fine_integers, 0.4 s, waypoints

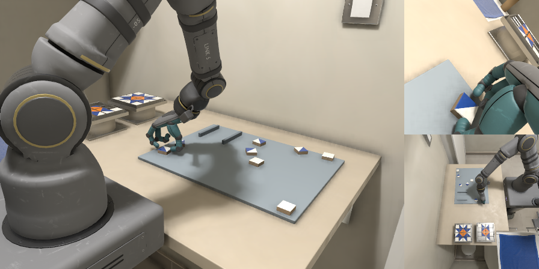R 397 121 13, 0 0 -100, -19 98 0, 21, tips 13 16 91, 14 63 91, 5 36 62. Base. Camera -129 -400 346, 74 57 -36, 62 -78 3
39724,12134,1278,3005,-31263,-34,2109,1338,1592,9053,1353,6288,9138,518,3636,6191,0,0,0

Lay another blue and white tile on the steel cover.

39775,12148,783,3005,-31274,-18,1609,1388,2142,9053,1403,5738,9138,520,3642,6156,12,8,-6
